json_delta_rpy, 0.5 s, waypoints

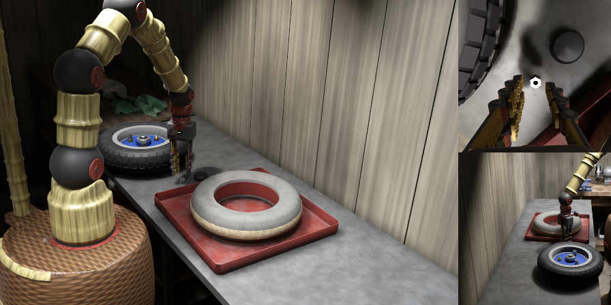R 535 125 59, 0 0 -100, 40 -91 -1, 32. Base. Camera -600 -960 849, 72 55 -42, 62 -78 3

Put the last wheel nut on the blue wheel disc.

{"arm": {"position": {"x": 0.5, "y": -1.2, "z": -33.4}, "rotation": {"roll": -0.2, "pitch": -0.2, "yaw": 0.4}}}
